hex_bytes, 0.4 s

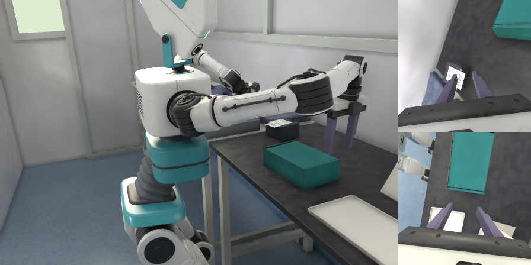R 424 413 1000, -4 99 10, 90 0 43, 75. L 285 435 1448, 63 73 26, -40 59 -70, 46. Base. Camera 575, -2 32 95, 100 5 0

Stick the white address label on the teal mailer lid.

80080080080080080069665D63486283B955B59A42800800800
